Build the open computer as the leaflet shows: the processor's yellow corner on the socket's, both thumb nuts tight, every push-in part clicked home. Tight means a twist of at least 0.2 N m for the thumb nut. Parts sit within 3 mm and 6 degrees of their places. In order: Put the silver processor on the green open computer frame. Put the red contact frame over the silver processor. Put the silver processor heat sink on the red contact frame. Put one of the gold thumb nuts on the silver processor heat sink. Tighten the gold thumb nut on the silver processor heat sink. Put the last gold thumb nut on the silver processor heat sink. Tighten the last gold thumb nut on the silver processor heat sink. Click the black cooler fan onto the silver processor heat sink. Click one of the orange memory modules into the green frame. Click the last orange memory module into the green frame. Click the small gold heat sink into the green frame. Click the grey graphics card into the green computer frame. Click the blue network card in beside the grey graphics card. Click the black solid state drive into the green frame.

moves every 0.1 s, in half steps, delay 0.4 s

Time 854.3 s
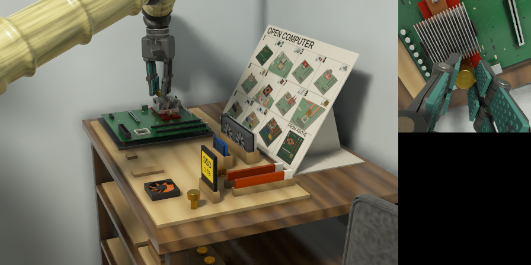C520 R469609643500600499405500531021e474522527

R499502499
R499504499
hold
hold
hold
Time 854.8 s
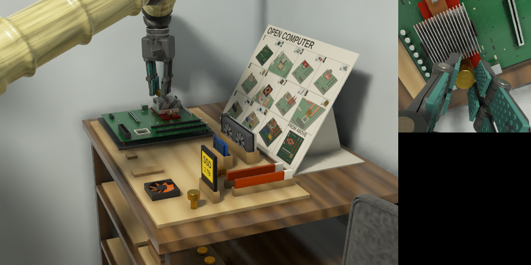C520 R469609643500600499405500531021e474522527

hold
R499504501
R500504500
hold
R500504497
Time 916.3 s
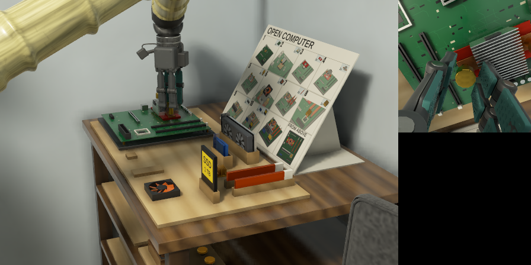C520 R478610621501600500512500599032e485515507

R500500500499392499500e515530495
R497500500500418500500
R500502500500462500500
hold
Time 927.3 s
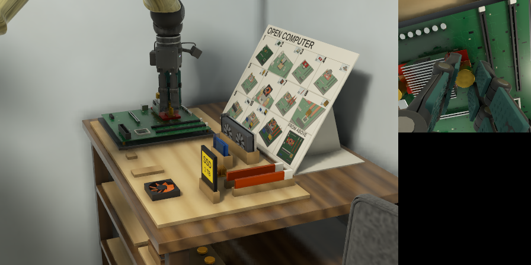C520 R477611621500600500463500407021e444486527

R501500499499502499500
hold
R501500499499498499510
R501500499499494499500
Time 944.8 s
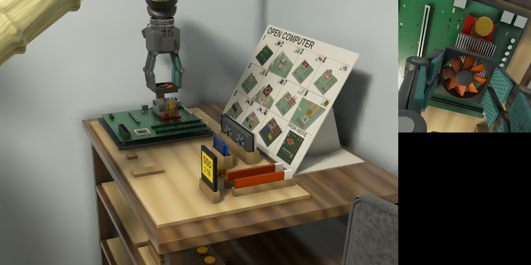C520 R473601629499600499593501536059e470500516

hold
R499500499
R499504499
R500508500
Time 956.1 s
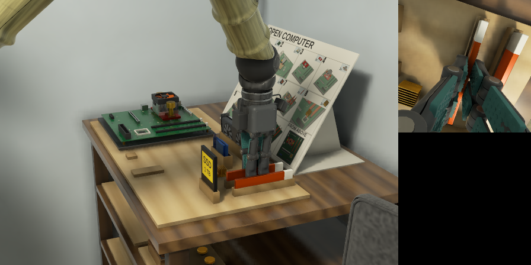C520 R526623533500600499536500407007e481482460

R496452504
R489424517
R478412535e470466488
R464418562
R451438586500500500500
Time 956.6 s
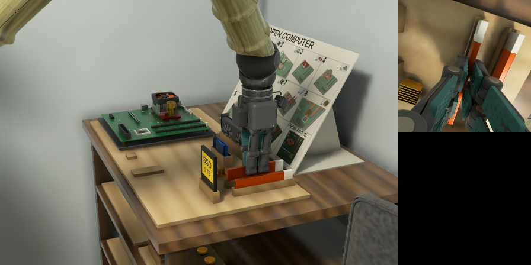C520 R526618534500600499536500407006e479479459

R442462602
R436480608e477494574
R436492608
R438500606
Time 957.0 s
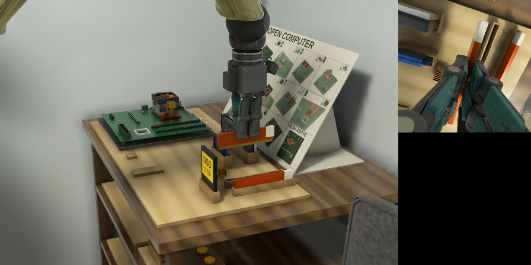C520 R519601546500600500537500407006e471472463

R438500609
R437500611e475514578
R436500608e477518577
R438502606
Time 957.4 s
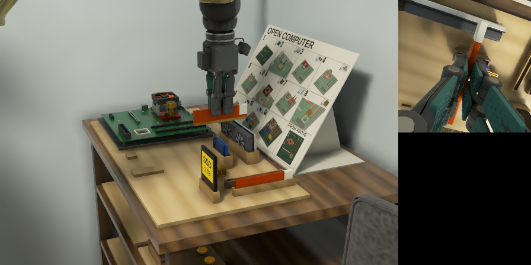C520 R505599569500600499537499407006e465472481

R439510605
R442522599
R455542576503500500500
R470554552e497538550
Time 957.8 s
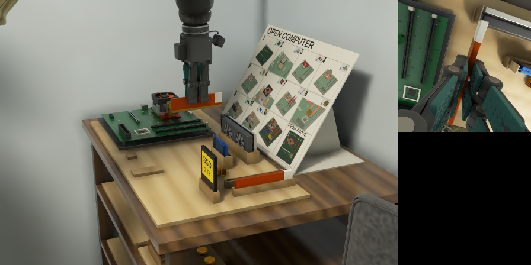C520 R492599593500600499537499407006e459475499

R488552524
R497538509
R499520499
hold
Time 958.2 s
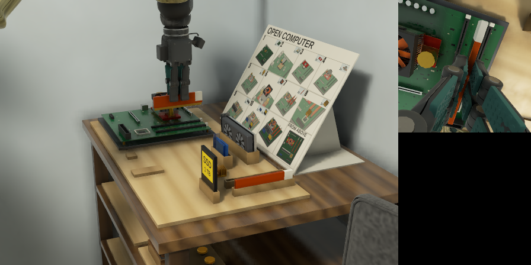C520 R482605610500600499537499407006e454480512

R501498499
hold
hold
hold
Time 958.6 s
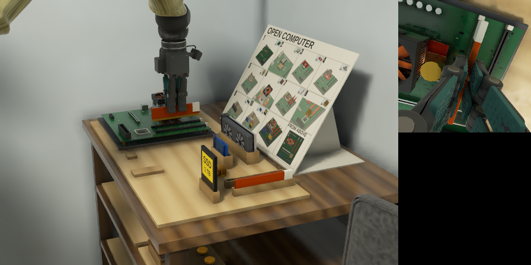C520 R481612612500600500537500407006e455485517

R500498497
hold
hold
hold
R500502500
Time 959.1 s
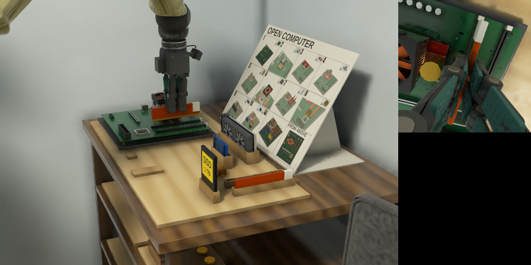C520 R481612612500600500537500407006e455485517

R497506500
R497510500
R497512500
R499510501
R500510500
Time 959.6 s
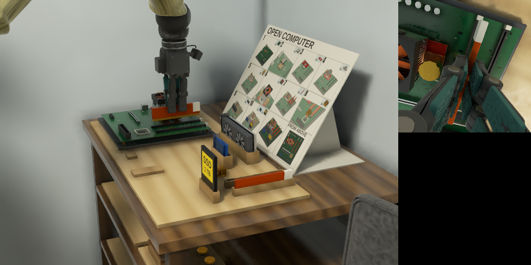C520 R481612611500600500537500407006e455485517

R500510500
R499512499
R499512499
R499512499
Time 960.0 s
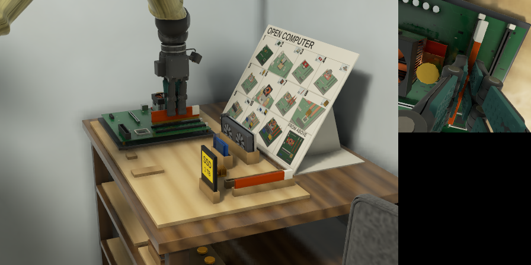C520 R481615612500600500537500407006e455486518

R499516499499500501500
R500520500
R499526499
R500500500500500500500
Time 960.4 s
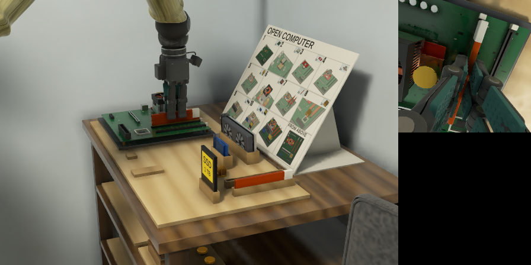C520 R481616611500600501536501407006e455487519

hold
hold
hold
hold
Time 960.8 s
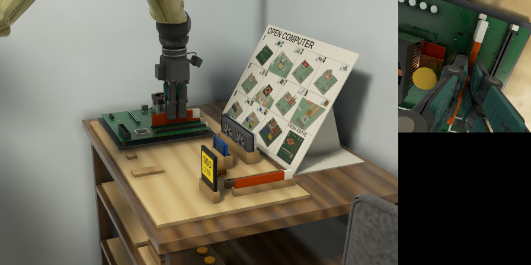C520 R481617612500600500536500407006e456487519

hold
R497498500
R497496500
hold
hold
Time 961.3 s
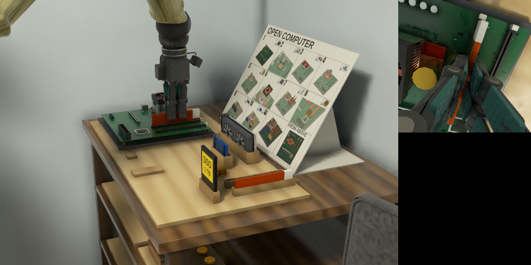C520 R481617612500600500536500407006e455487519

R497496500500500500511
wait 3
R500488500
R500468500
R507454487
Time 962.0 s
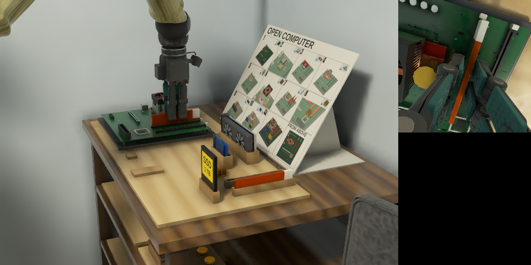C520 R481616612500600500536500407018e455487519

R519454463
R532468434
R544486407e531470427
R551498391e536474418
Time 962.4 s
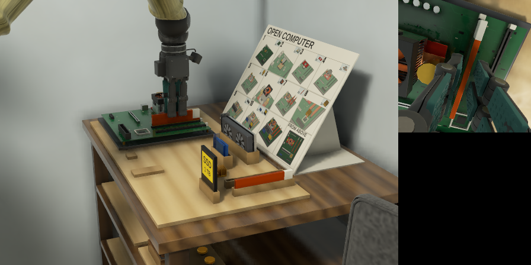C520 R481613612500600500536500407017e455485518

R552502387e533478418
R552502387497500500500e530482419
R552502390e529484420
R554502388e526486420
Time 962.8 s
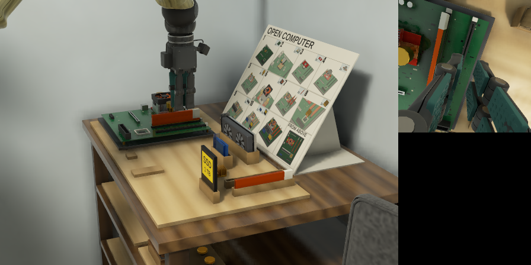C520 R489606595500600501536501407018e460477501

R554504388e523490417
R554504388e522492416
R554502388e520494417
R552502390e518496417
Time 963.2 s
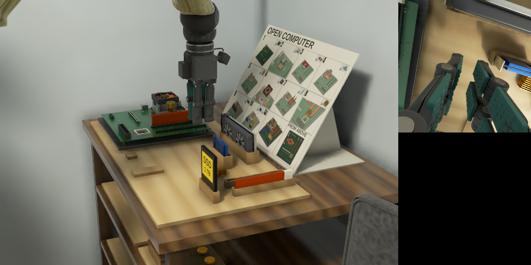C520 R500607571500600500536500407018e466473482

R554502391e515500418
R550504398e513502425
R541508413e512504437
R531514435e510506460
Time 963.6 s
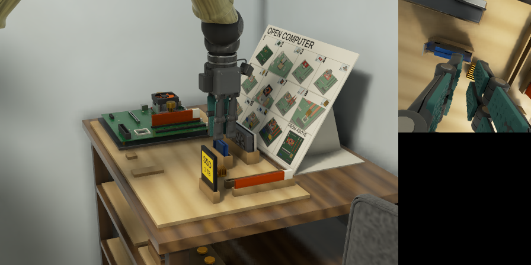C520 R510608549499600500536501407017e470472468

R519520460e509508481
R509516481e507506496
R504508493e503504503
Re499500504
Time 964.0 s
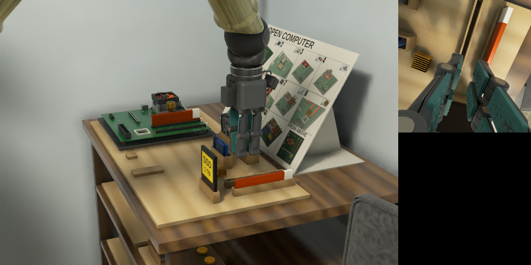C520 R521610525499600501536501407018e474473448

hold
hold
hold
R517508508
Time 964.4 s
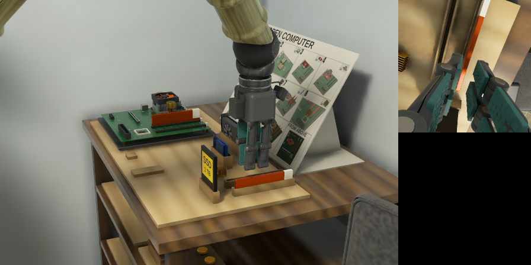C520 R524613521499600500536500407018e475474448

R534518516
R530530515
R517538508e522524518
R506536503e517520514
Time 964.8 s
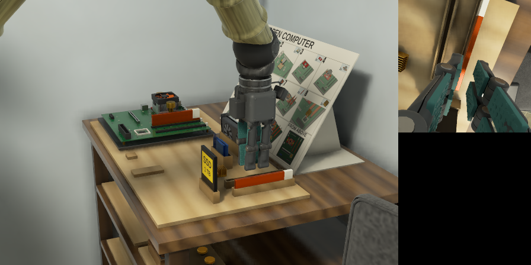C520 R524613521499600500536500407018e475474448

R499528501e512514511
R497516500e504506507
Re501502501
hold
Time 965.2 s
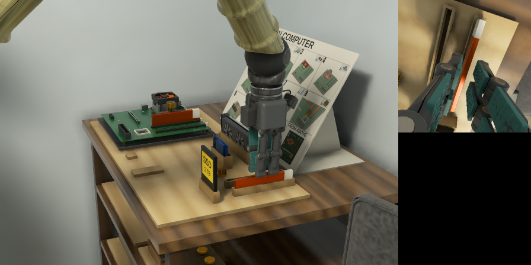C520 R530619524499600499536500407018e480479452

R499498501
hold
hold
R500500500499498499483
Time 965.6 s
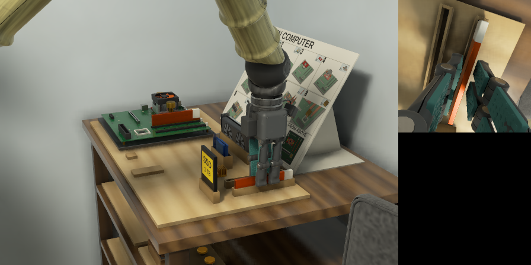C520 R530623524499600500536500407017e481481454

hold
R499498501500500500500
hold
hold
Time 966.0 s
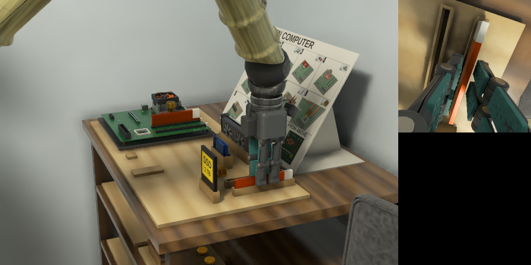C520 R530623524500600500536500407018e481481454

hold
R499488499
R499468499
R495446506
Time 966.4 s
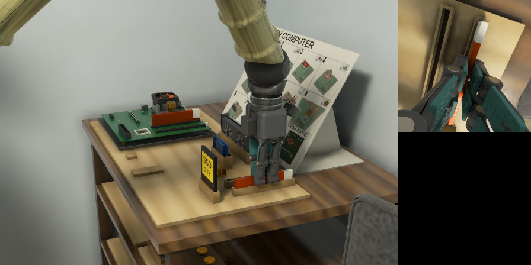C520 R530623524500600499537500407006e481481454

R489428517e475472482
R476426540e472470501
R458438570e468472533
R445456596e471478560
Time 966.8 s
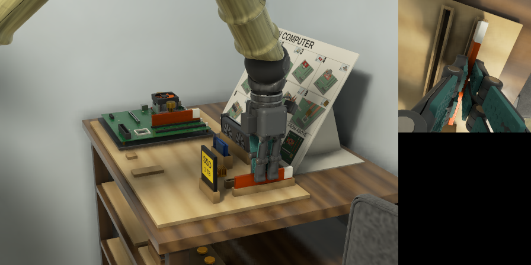C520 R530618524500600500537500407006e478478452

R438474606e474486574
R436486608e475492578
R436490608e475496578
R436490608e474498577
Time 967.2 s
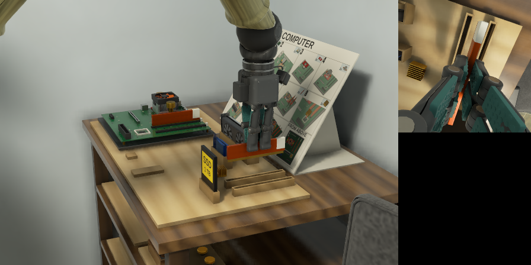C520 R523604535500600499537499407006e472472458

R436490608e472500576
R435490606501500499500e470504576
R435490606
R436496608
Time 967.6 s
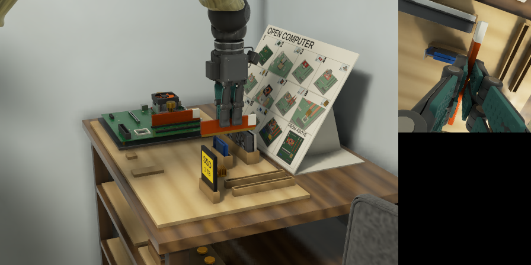C520 R509601559500600499537499407006e466471476

R438508606
R446528592e481528576
R458550570
R474558545
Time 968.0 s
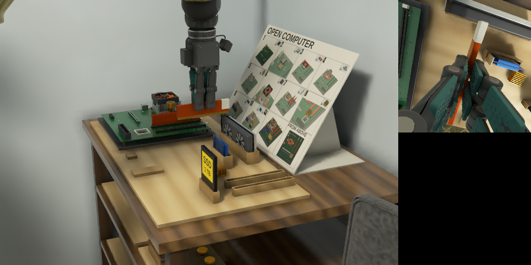C520 R497599579501600499537498407006e460471489

R488554522
R495536506
R499516499
hold
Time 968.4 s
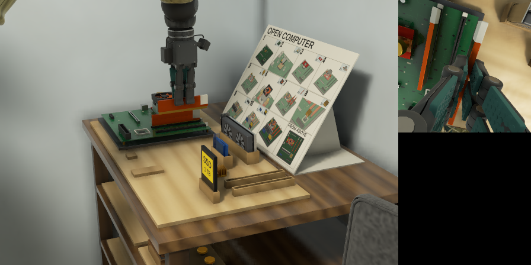C520 R485606600501600498537498407006e455479510

hold
hold
R503502500
R503506500501500501500
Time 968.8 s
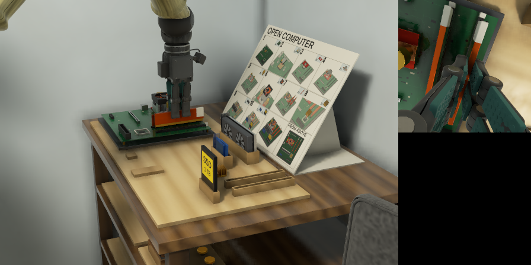C520 R484613602501600499537499407006e456481512

R503510500503500503500
R503510500
R501510501
R499510501
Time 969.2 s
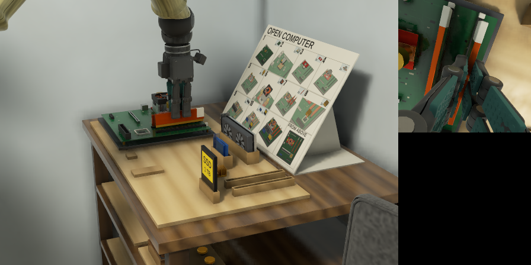C520 R484613602501600499537499407006e456482512

R497512500
R499512499
R500512500
R500516500
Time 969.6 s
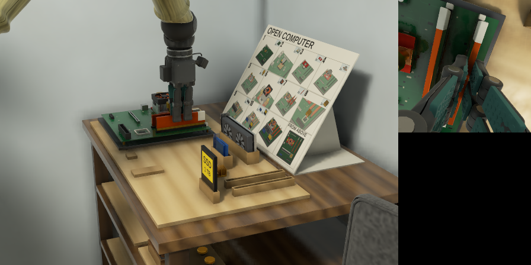C520 R485615602499600500537501407006e458483512

R500520500
R499526499
R497528500
R500500500
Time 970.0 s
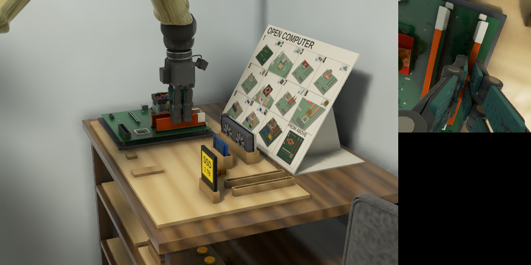C520 R485616602500600501537501407006e458484513

hold
hold
hold
hold
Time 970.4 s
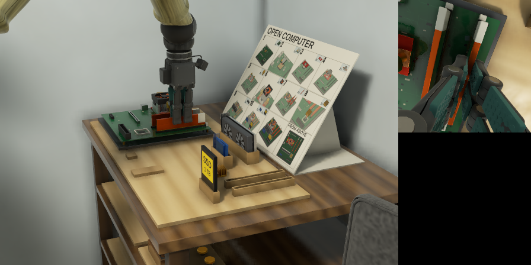C520 R485617602500600501537501407006e457484513

hold
R497498500
hold
R499496499
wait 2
R499498499500500500500
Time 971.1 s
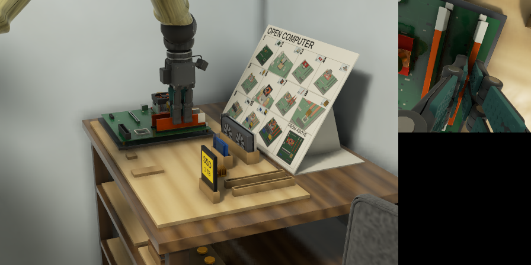C520 R485617602500600500537500407006e457484513

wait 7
R500498500500500500526
hold
hold
hold
R499494499
R500470494
R505444480
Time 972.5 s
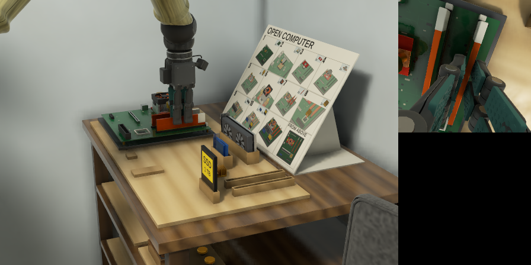C520 R485616602500600500537500407020e457483513

R514432447
R525438416500502500500
R531464394499504501500e514458409
R535492384499506501500e522470413
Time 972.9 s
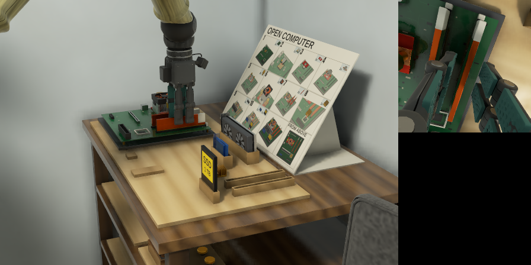C520 R485612601500600500537500407033e456480509

R535514382499506501500e520478420
R535520382497506500500e519484424
R534522383497506500500
R532526387
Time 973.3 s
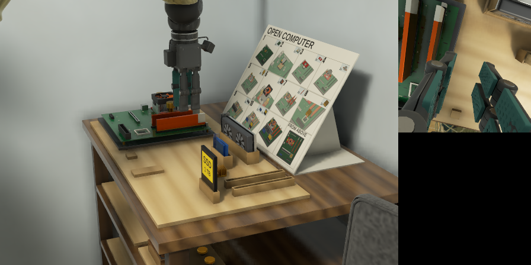C520 R489602585500600501535501406033e457472496

R527532404499504499500
R521534426499504499500
R512536456
R506534479e517514502
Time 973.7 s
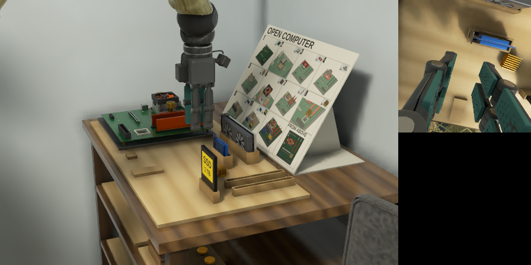C520 R498606557499600501531501405032e462467475

R503520491
hold
R499498501
hold
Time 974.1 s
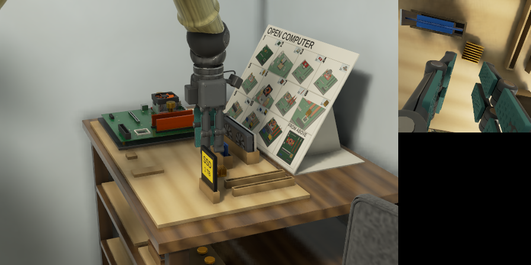C520 R502614543500600500529501404033e465469471

hold
R500502500500502500510
R499510501500504500500
R497522503499504501500
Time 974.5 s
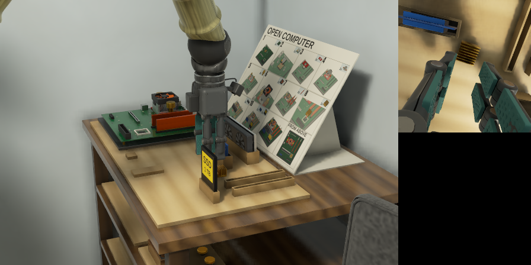C520 R502616542500600500529500404033e466469471

R499530501
R500532500500502500500
R499528499
R497526500
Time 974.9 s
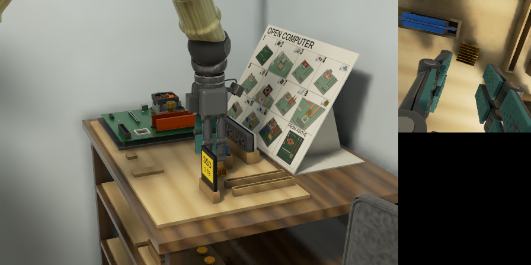C520 R502617542500600500527500404043e466469472

R499516501
hold
hold
R497498500
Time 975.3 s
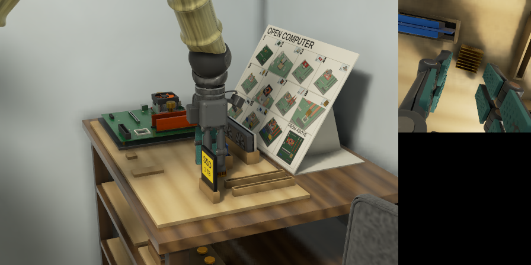C520 R502624543499600500526500403043e468473477

hold
hold
R500500500500500500460
R500500500500500500460
